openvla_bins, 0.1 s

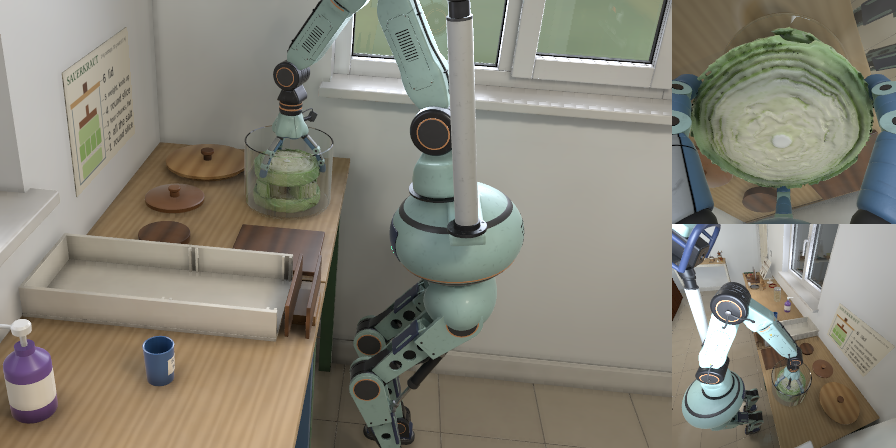R -125 -156 2050, -6 88 47, 37 46 -81, 142, tips 0 -91 141, 77 44 141, -84 48 137. Base. Camera 924, 5 -88 -47

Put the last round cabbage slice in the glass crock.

128 128 128 128 128 128 255 128 126 126 130 129 127 126 129 127 128 128 128
